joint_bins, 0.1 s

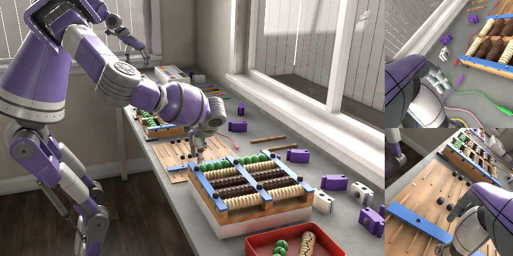R joints 56 64 -56 77 112 -67 -96, 404 -344 36, 0 0 -100, 0 100 0, 26, tips 15 18 124, 16 75 126, 6 43 74, -10 40 66. L joints 58 107 -63 126 96 -25 -14, 350 358 196, 0 0 -100, -86 51 0, 61, tips 15 -9 124, 21 -85 125, 4 -85 125, -12 -85 122. Torso joints 467. Base. Camera 41 -1385 611, 29 87 -39, 95 -32 -1

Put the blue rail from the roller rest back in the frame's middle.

128 125 128 124 127 127 125 62 128 130 128 128 126 128 128 128 128 128 128 128 128 128 128 128 128 128 128 162 128 128 128 128 128 128 128 128 128 128 128 128 128 128 128 128
